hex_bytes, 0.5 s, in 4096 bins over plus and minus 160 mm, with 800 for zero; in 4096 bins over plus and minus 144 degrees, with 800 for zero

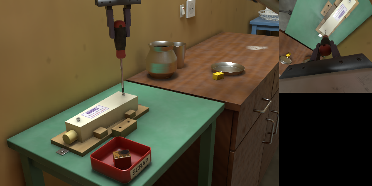R -58 161 803, 0 100 -1, -95 0 -31, 31. Base. Camera 1179, -1 39 92, 100 3 0

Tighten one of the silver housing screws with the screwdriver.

80982E8008027FD48CCE2800800800
